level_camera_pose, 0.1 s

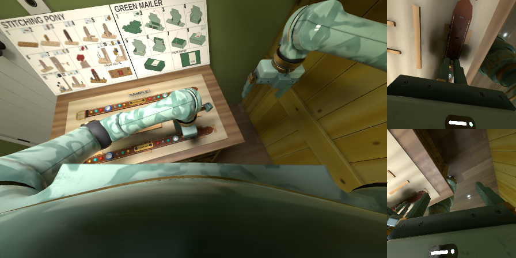R 242 370 298, 0 100 -1, 100 0 -1, 110. L -24 503 205, 0 100 0, 27 0 -96, 11. Base. Camera 1398, 0 92 40, 100 0 0
R560592325500600499600500499110 L494626301500600500527500404011 B500500500

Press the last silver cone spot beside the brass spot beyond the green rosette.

R560592324 L494629301500600500527500404000
